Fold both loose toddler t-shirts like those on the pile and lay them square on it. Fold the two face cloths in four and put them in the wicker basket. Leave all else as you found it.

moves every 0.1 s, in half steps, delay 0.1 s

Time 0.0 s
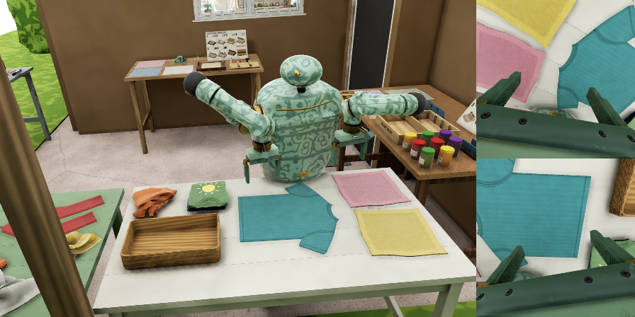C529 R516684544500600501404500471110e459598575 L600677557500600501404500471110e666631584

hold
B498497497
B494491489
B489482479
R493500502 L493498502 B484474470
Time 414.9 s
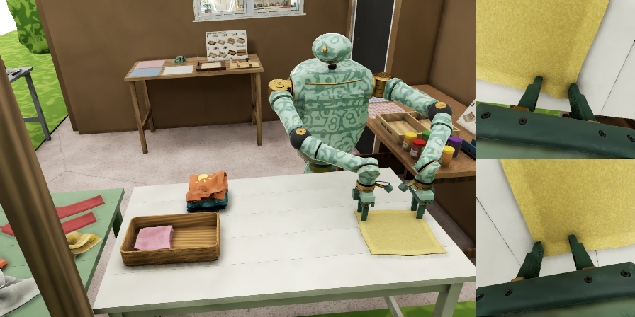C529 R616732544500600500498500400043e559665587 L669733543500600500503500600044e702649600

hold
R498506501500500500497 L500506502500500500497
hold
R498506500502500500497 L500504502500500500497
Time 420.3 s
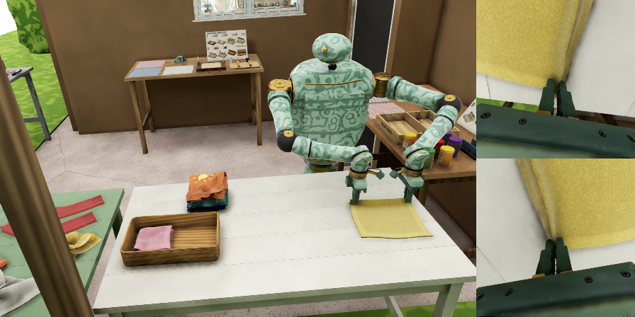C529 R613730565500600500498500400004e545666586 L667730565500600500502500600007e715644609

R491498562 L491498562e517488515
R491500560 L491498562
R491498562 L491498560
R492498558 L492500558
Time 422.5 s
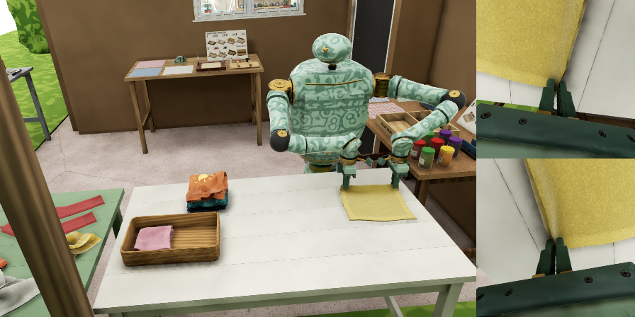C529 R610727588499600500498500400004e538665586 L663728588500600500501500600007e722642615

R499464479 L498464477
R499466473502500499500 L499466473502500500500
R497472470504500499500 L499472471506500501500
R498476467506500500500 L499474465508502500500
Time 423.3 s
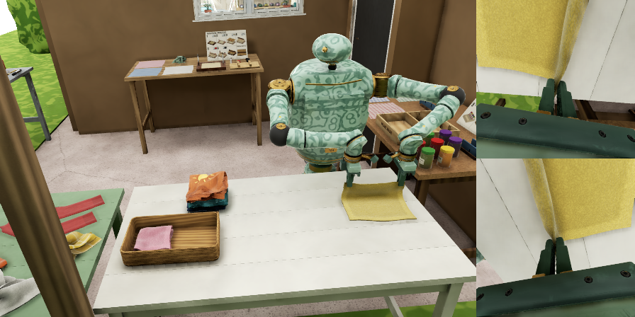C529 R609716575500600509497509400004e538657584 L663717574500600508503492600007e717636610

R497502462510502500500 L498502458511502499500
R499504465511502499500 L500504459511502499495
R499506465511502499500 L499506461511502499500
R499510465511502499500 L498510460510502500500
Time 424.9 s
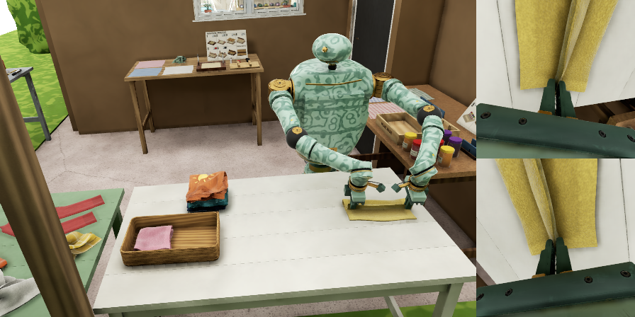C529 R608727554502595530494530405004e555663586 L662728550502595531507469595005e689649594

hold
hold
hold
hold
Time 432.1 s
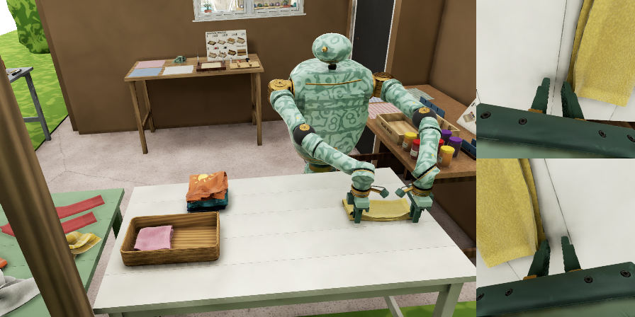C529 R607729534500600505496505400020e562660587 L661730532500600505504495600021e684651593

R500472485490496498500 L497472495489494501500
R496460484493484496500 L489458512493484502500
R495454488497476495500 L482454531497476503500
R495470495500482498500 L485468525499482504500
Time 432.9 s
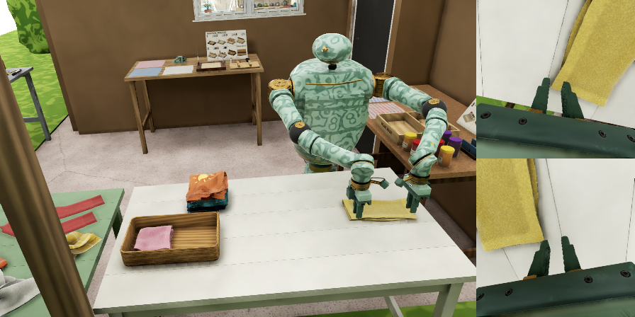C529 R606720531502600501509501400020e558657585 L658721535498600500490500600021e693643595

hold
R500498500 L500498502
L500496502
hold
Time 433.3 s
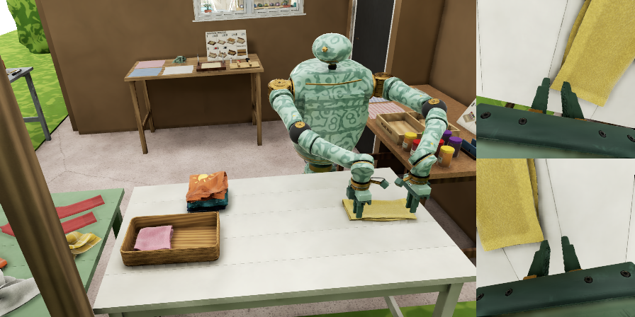C529 R606720531502600501509500400020e558657585 L658721535498600500490500600021e693643595

hold
hold
R501494502500486498538 L487494517500486502538e510482502
R501488502501472496500 L474488537497472503500
R504486501501468494500 L469488548497468503500
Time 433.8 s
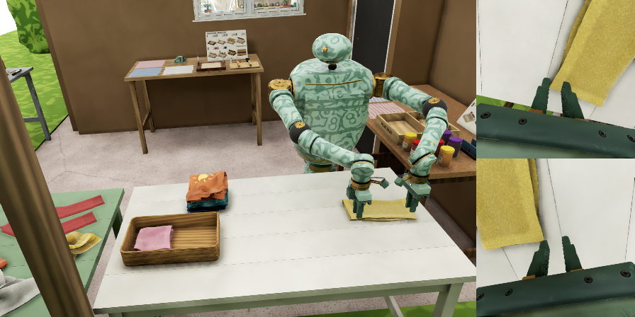C529 R606720531503600501513501401037e557657585 L657720536497600500486500599028e694641595

R506490501501468494500 L467490551499468504500
R507492504501466496500 L465492549500468506500
R505494503501468496500 L464492545499468506500
R507494504501468494500 L462494544499468504500
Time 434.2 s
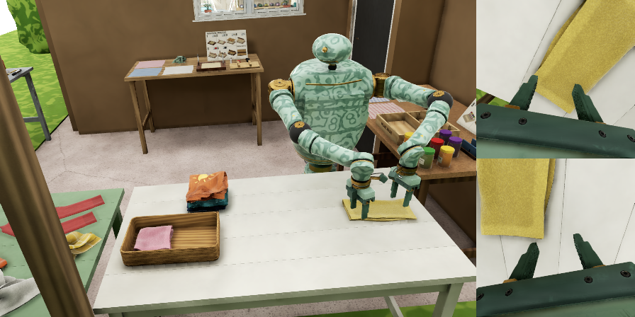C529 R607718531506600503538501407058e558656584 L650718547494600497462501593059e699635598

R507496504501468494500 L461494542499466504500
R507498504501468496500 L463498534499466506500
R507498504501468496500 L464500528499468506500
R507500506503468497500 L463500524499468504500
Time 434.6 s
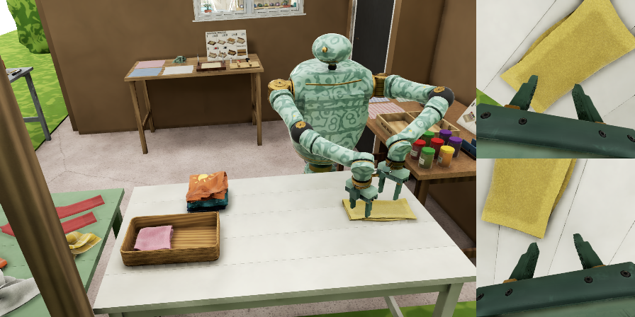C529 R609717531508599506559500419058e560656585 L642717555492599493440501580059e699631598

R508502510503466497500 L460500521497468503500e475478492
R507502514502466499500 L458502520497468503500
R508502516502468499500 L458502520497468503500
R508504518503468497500 L461504517497466503500
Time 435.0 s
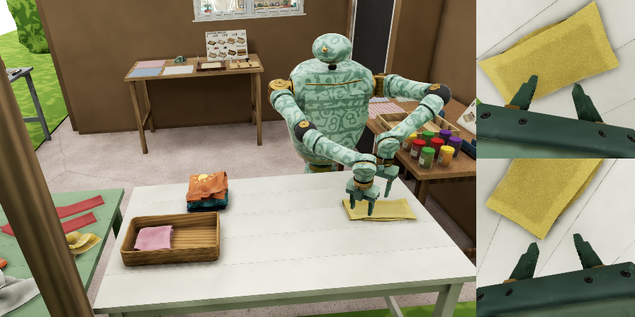C529 R611717533508599511578500437058e564656586 L633718560492599490423500563059e693628596

R507506520503468497500 L461506515497466503500
R507506520502468499500 L460506511496468501500
R507506520502468499500 L463506509496468501500
R508506518502468499500 L468506504497468503500
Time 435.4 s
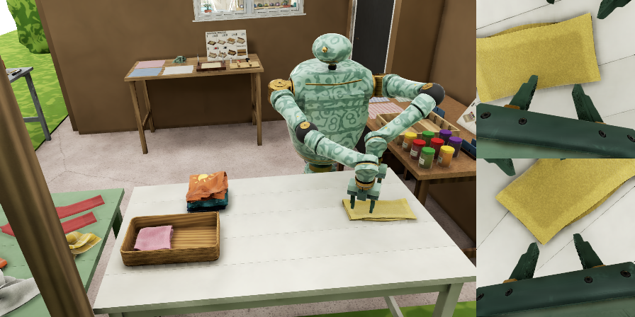C529 R612719537507599515591500458058e565657587 L625719563494599485409500542059e685626593

R506508518502468499500 L470508503497468503500
R506510518502468499500 L473510501498466501500
R504512517502468499500 L475510500498468500500
R502510515500474500500 L481510501498476500500
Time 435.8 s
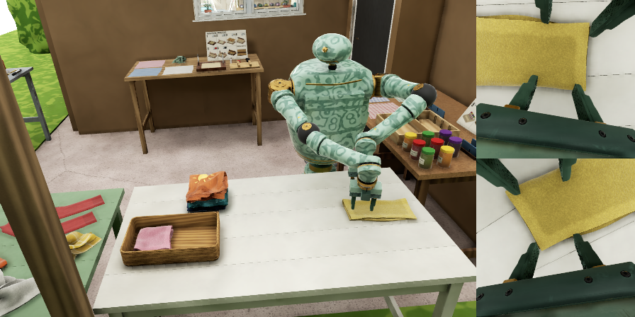C529 R614721541504598518598500482058e567659588 L618721564497598482402500518059e676625592

R503506511500484500500 L489508501498484501500
R503502505500492500500 L496502501500492502500
hold
L500498500500500500500
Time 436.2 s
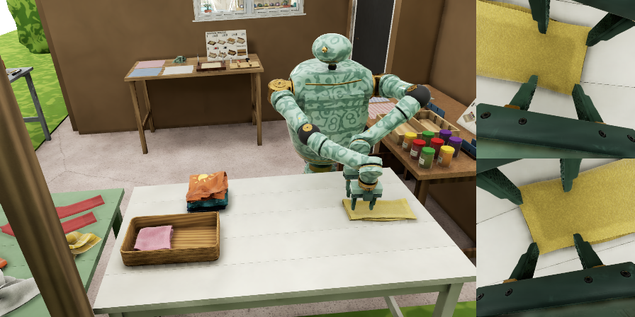C529 R614722543501598519600500496058e568660588 L615723564499598481400500504059e672626591

hold
R500500502 L500502502
R500510502 L498510501
R498520501 L498518501
R498522501 L498522501
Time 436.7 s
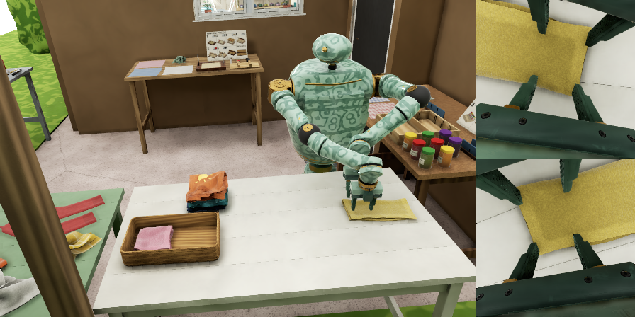C529 R614723543501598519600500496058e568661588 L615724564499598481400500504059e671627591

R498524501 L496524501e497526497
R498524501 L496524501e503534497
R500520502 L498520501e503532497
R500512502e506498500 L498512500
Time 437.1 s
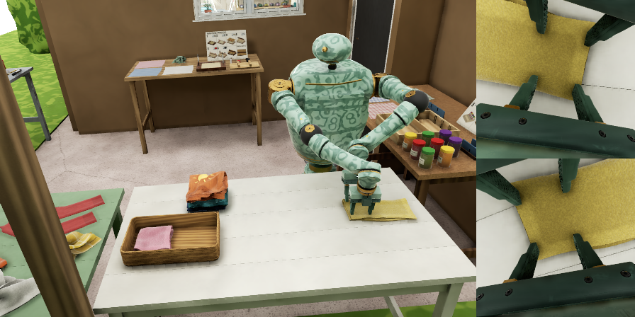C529 R614729543501598519600500496058e570662590 L614729564499598481400500504059e671632590

Re504492499
hold
hold
hold
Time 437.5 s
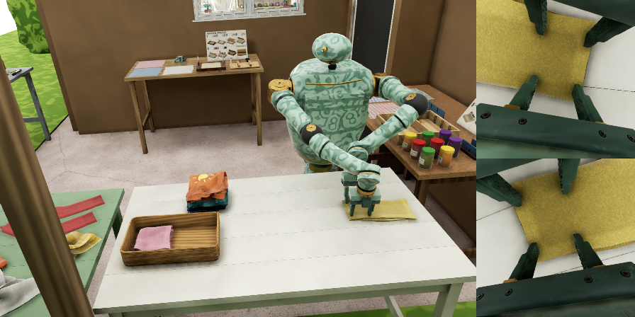C529 R614730544501598519600500496058e571662590 L614731564499598481400500504059e671634590

R500500500
L500500502
R500502500 L500502500
R500504502 L500504500
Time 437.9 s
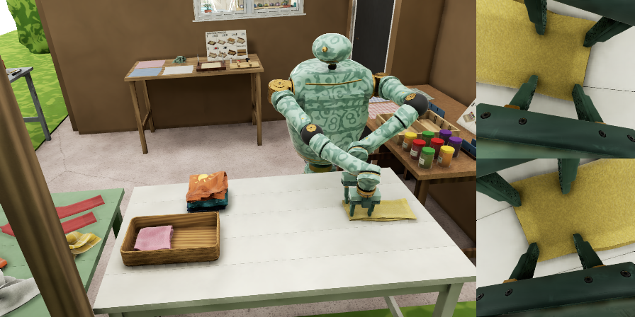C529 R614730544501598519600500496058e571662590 L614731564499598481400500504059e671634590

L500504500
L500504500
R500504502
L500502500
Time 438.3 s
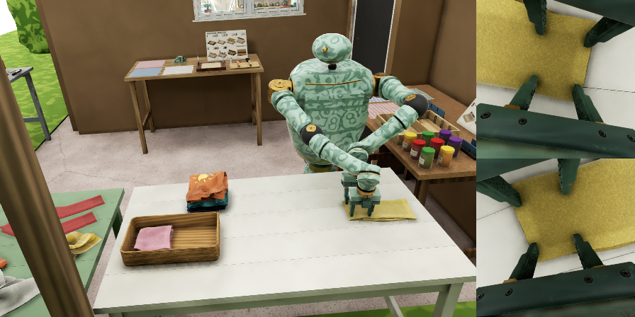C529 R614731544501598519600500496058e571662590 L614732564499598481400500504059e671635590

hold
L500504500
R500504502
hold
hold
R500504502
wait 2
R500504502502500500497 L500504500500498500497
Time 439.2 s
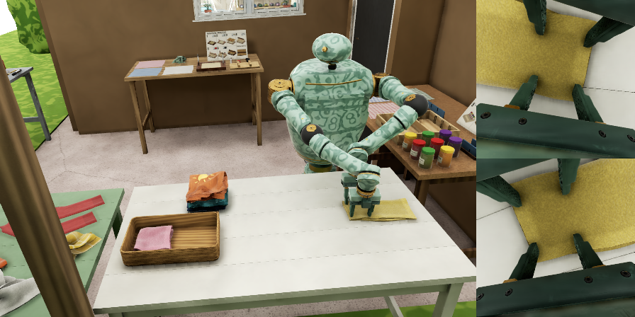C529 R614731544501598519600500496058e571662590 L614732564499598481400500504059e671635590

hold
R500504502500500500497
L500504498500500500497
R500504502500500500497
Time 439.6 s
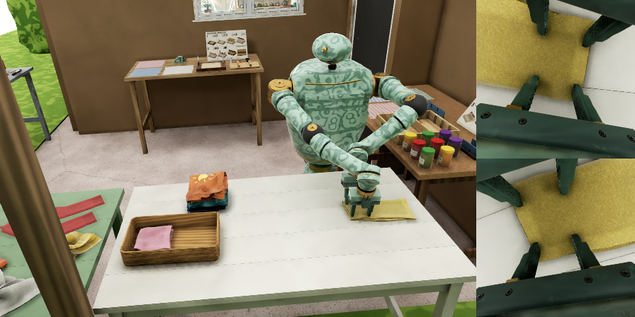C529 R614731544501598519600500496053e571662590 L614732564499598481400500504056e671635590

L502504500500500500497
R500504502502500500497
L500504500500500498497
R500506502500500500497
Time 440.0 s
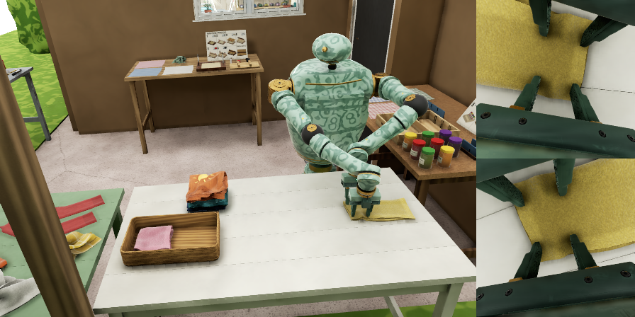C529 R614731544501598519600500496048e572662590 L614732564499598481400500504051e671635590

L500504500500500500497
R500504502500502500497
L502504499500500500497
R498504500500500500497
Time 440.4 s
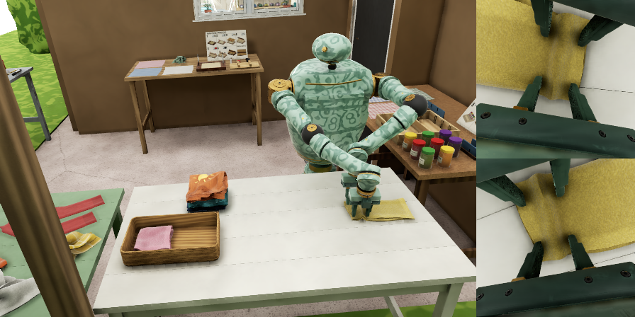C529 R614731544501598519600500496042e571662590 L614732564499598481400500504045e670635590

L502504500500500500497
R500506502502500500497
L502504499500498500497
R500504502500500500497
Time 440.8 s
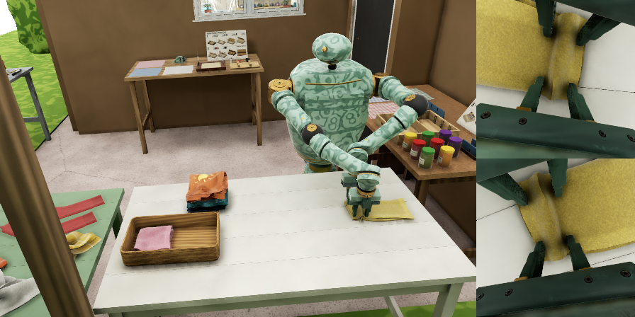C529 R614731544501598519600500496037e572662590 L614732564499598481400500504040e671635590

L500504500500500498497
R498504501500500500497
L500506500500500500497
R500506502500500500497
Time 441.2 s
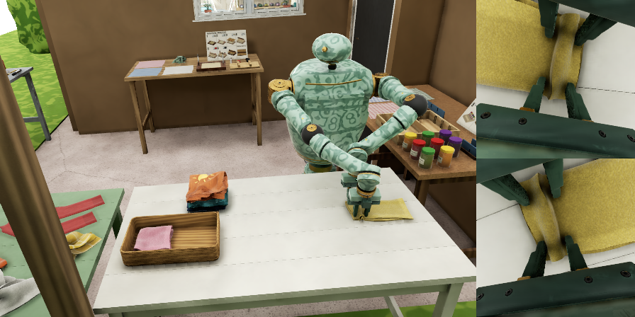C529 R614731544501598519600500496031e571662590 L614732564500598481400500504034e670635590

L502504500502500500497
R500504500502500500497
L502504500500500500497
R500506502500500500497
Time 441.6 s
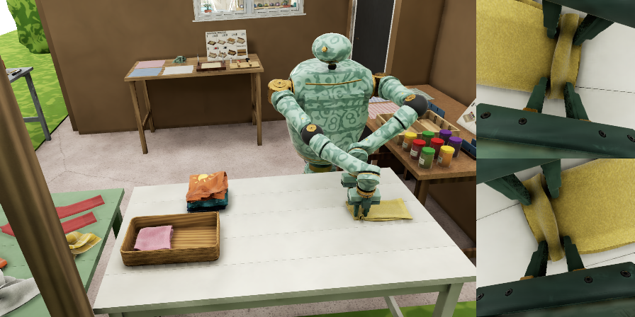C529 R614731544501598519600500496026e572662590 L614732564499598481400500504029e671635590

L500506498500500500497
R498504501500500500497
L502504500500500500497
R500506500500500500497
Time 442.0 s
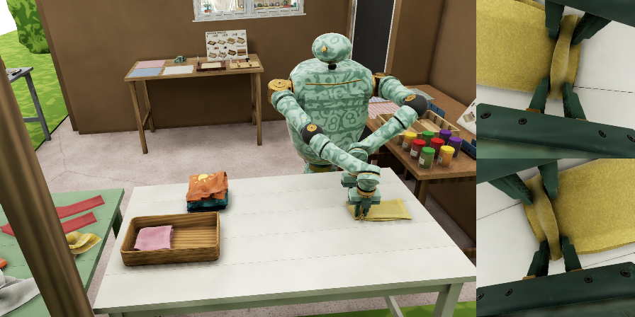C529 R614731544501598519600499496022e571662590 L614732564499598481400500504025e671636590

L502504500500498498497
R498504501500502500497
L500506498500500500497
R498504501502500500497
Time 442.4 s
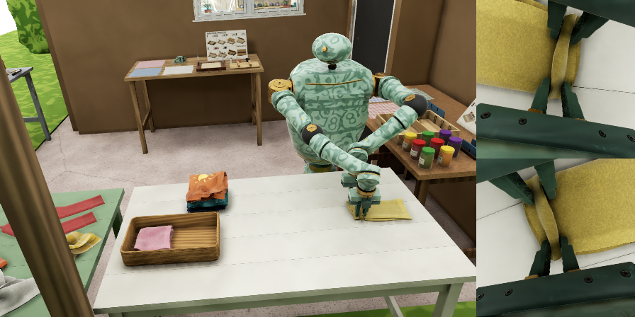C529 R614731544502598519600499496017e571662590 L614732564499598481400500504021e670635590

L502504500
R498506500
hold
hold
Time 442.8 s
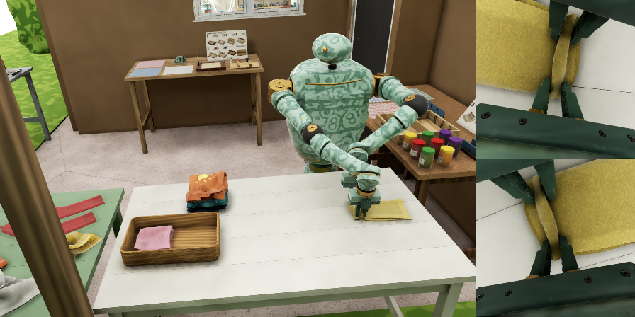C529 R614731544502598520600499496016e572662590 L614732564499598481400500504020e671635590

hold
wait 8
R498504501500500502492 L500506498500500500490
R498504501500500502492 L500506498500500500490
R498504500500500500494 L502506500500500498492
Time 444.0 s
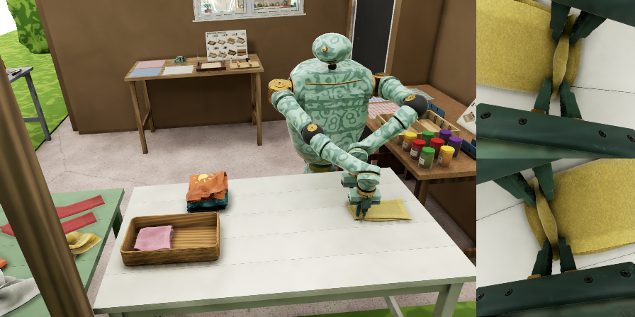C529 R614731544501598519600500496013e572662590 L614732563499598480400499504013e671636590

R498504500500500500494 L502506500500500498494
R498504500500500500494 L500506500502500500495
R498504500500500500494 L500506500502500500495
R498504500500500500494 L500506500500500500495
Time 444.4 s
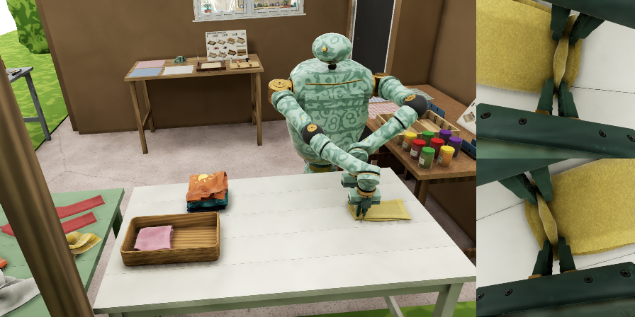C529 R614731544501598519600499496011e572662590 L614732563499598481400500504009e671636590

hold
hold
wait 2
R500488500 L502490500
R502472499500502502500 L506472501
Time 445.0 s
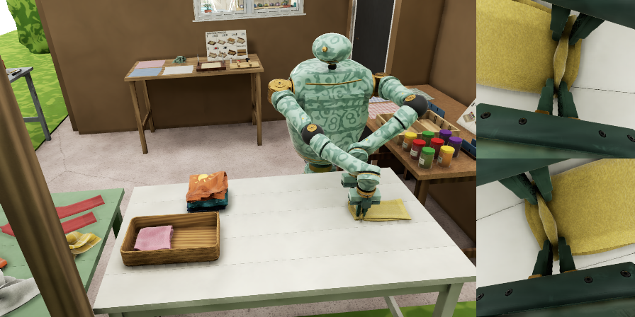C529 R614731544502598519600499496011e571662590 L614732563499598481400500504009e671636590

R506454500 L508454502
R510440502 L509442504
R510434500 L509436504
R508436500 L508438502
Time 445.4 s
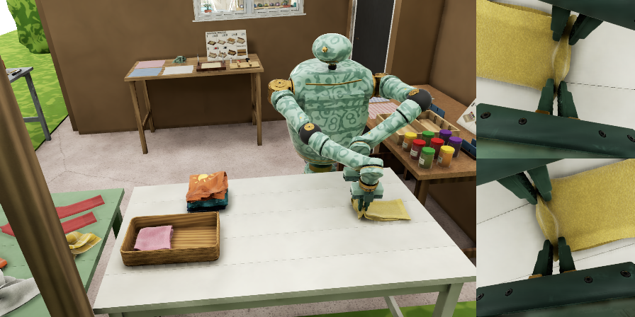C529 R616722544501598519600500495011e568659588 L615723563499598481400500504009e674629591

R510436500 L510438502
R512436501 L511436505
R514434501 L512438503
R512436501 L512438503
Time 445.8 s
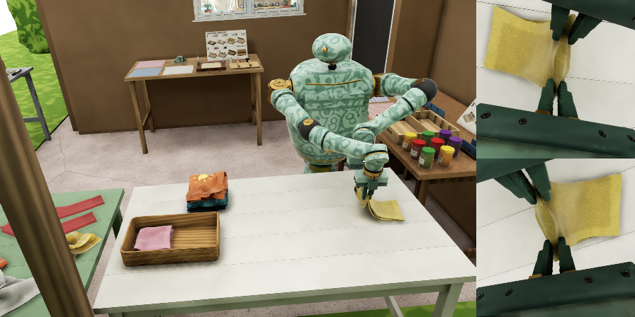C529 R618709544501598519600500495011e568653587 L618709563499598481400500504009e678619593

R508434500 L510436502
R506434500500504500500 L510436502500504498500
R504430499500508500500 L510434502500506498500
R502430499500510502500 L512434503502510500500
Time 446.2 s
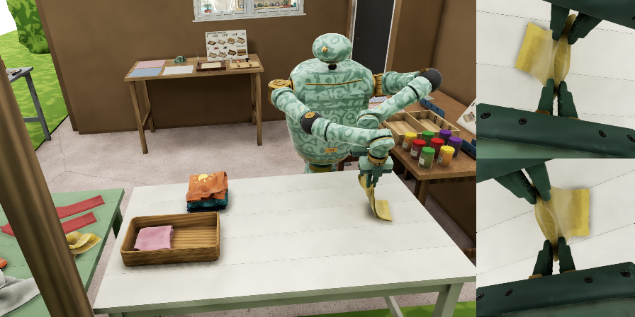C529 R620695544501598519600500494011e570646586 L620695563499598480400500505009e682611597

R502432499500510502500 L510436502502512500500
R500440498500512500500 L508444500500512500500
R497452497499518498500e483468494 L503454497500518498500
R493462496499524498500 L501464496501524496500
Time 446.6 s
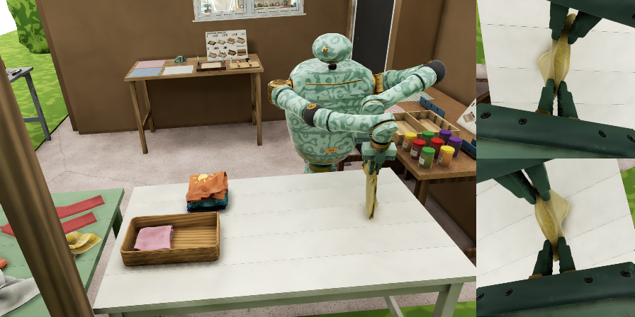C529 R621681544502598519599501486011e571638586 L622682563497598481401500513009e687605601

R487468493499528498500 L498470493499528498500
R484472492499530498500 L499474489499528498500
R480474491499530498500 L497478487499528496500
R476476490499530498500 L496480484499530496500
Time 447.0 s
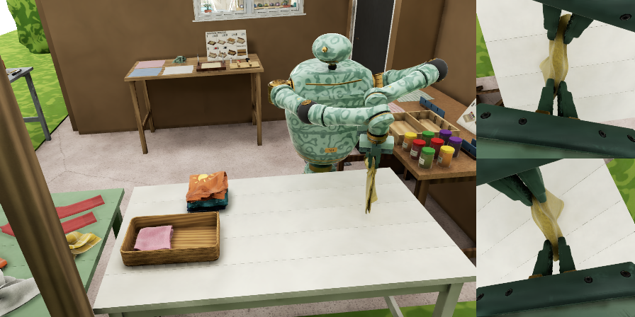C529 R619674543508598517594498467011e564634584 L622675561496598481405502532008e688604602

R474478489499530498500 L494482484499530498500
R472480489499530498500 L496482483499528498500
R471482491499530498500 L497484481499528498500
R469482490499528498500 L495484480499528498500
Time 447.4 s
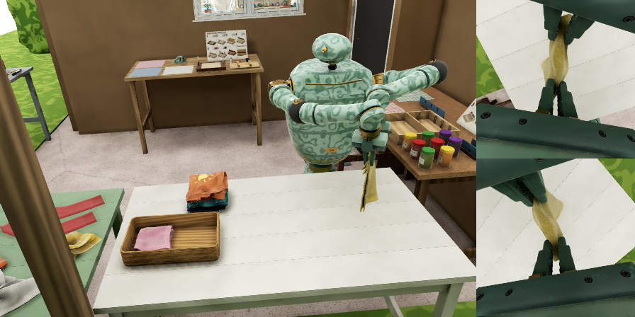C529 R613670540513598514585496447011e555632582 L621671557494598481414504552008e688606601

R472484489499530498500 L495486480499528496500
R474484489497530497500 L493486480497530495500
R474486489497530497500 L492488482497530497500
R474486489498530500500 L492488482496528499500
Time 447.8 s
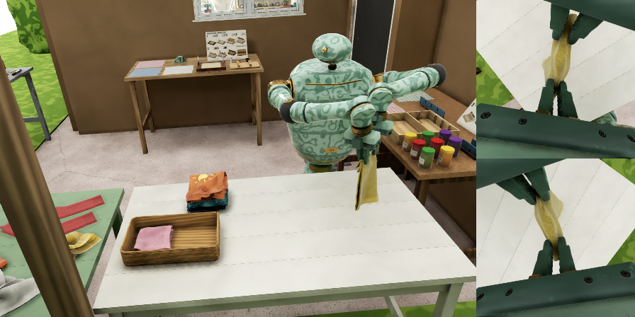C529 R608667538518598509571493430011e546631581 L620668553492598482428507569008e687609599

R474488489498528500500 L493490480498528500500
R474488489496528499500 L491490479499530498500
R472488489496530499500 L487490476497530497500
R469488490498530500500 L485488476497528497500
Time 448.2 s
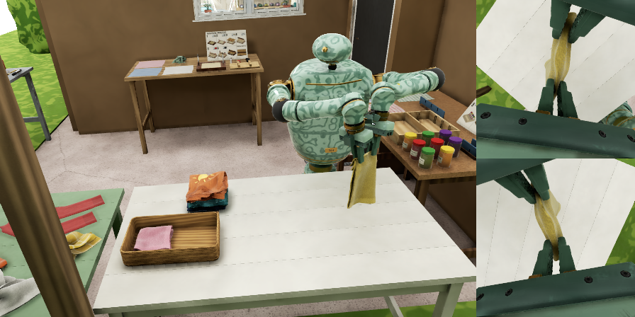C529 R603664536521598503554491416011e539630582 L618665548488598482445508583008e685612597

R471488491498530500500 L485490476498528500500
R474490489496530501500 L484492473496530499500
R472490489496530501500 L482492473497530497500
R472490489498530500500 L482492473497528497500
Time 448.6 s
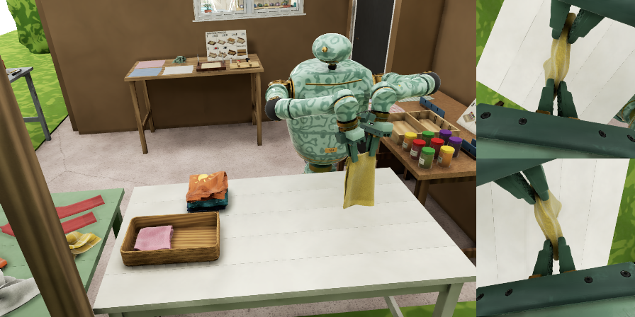C529 R597662534521598496533489406010e533628583 L614663542485597483464510593008e680615595

R471492491498530500500 L481494470496528499500
R471494491498528500500 L481496470496528499500
R479496493498522500500 L485496478497522497500
R484496496498516500500 L489498485499516498500
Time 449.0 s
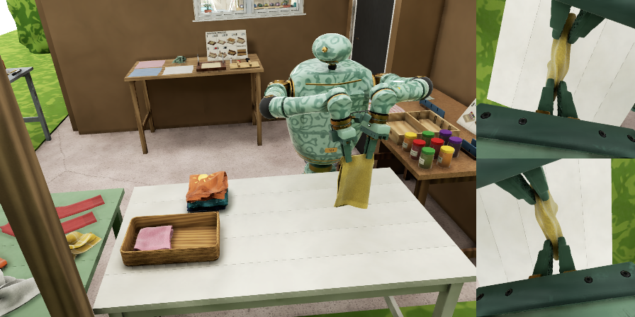C529 R591661532520597490512487402010e528627584 L610662535483597485484512598008e672618592

R492498498 L498498493498508500500
hold
hold
R500498502
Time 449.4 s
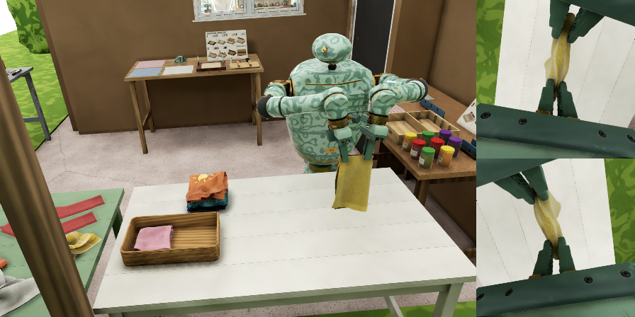C529 R589661531520597488505486401010e526626584 L608662533482597485492513599008e669619592

L502500500
hold
hold
hold
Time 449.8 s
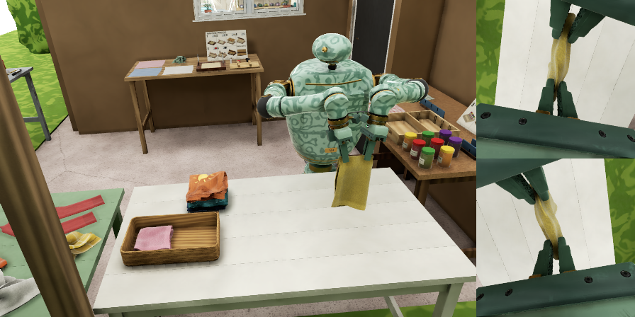C529 R589661531520597487505486401010e526626584 L608662533482597485492513599008e669620592

hold
hold
hold
hold
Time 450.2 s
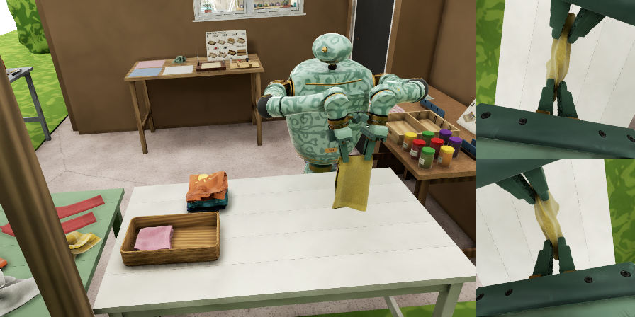C529 R589661531520597487505486401010e526626584 L608662533482597485492513599008e669620592

hold
hold
B500499500
B501495500
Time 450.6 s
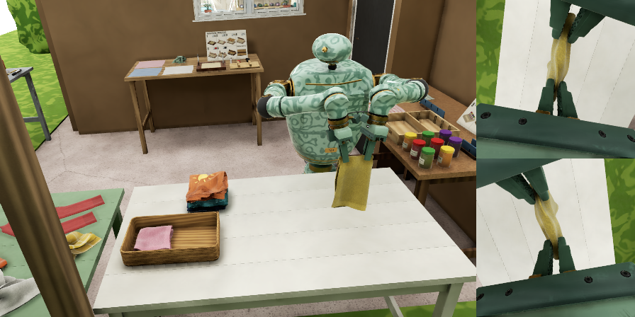C529 R589661531520597487505486401010e526626584 L608662533482597485492513599008e669620592

B501488500
B502481500
B502475500
B503470500
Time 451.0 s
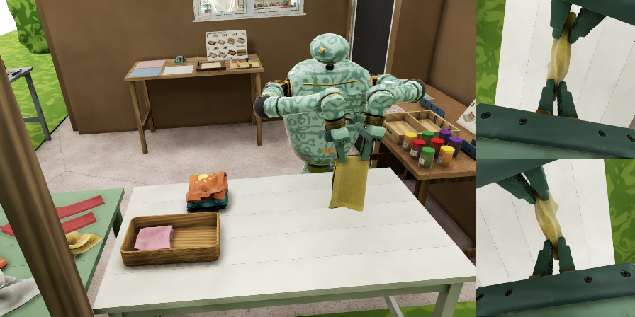C529 R585661530519597487505486401010e521626583 L604662532481597485491514599008e664620591

B504464499
B504459499
B504453500
B505448500
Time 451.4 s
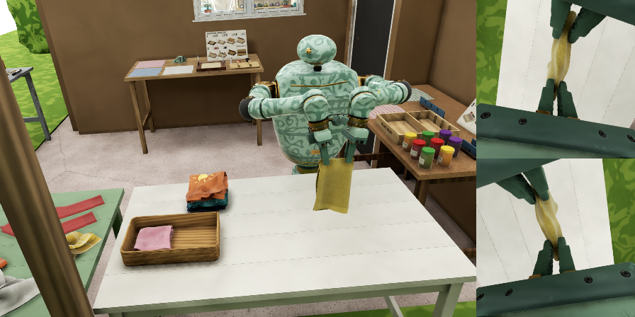C529 R569661527519597487505486401010e506626581 L588662530481597485492514599008e649620588

B506445499
B506441499
B506438500
B506437500
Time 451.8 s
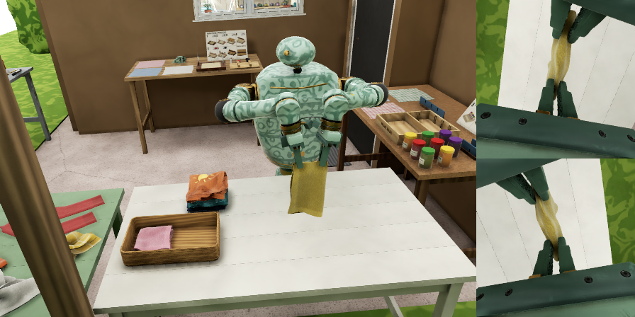C529 R545661523519597487505486401010e482626577 L564662526481597485492514599008e624620584

B506436499
B506435499
B506435499
B507434499
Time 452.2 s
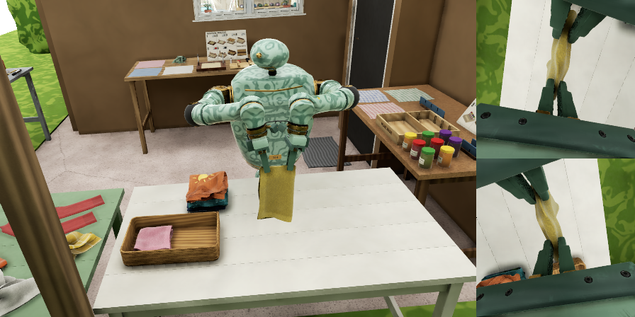C529 R516661519520597487505486401010e453626572 L535662521482597485492514599008e596620580

B507434499
B506437500
B506439500
B506442499
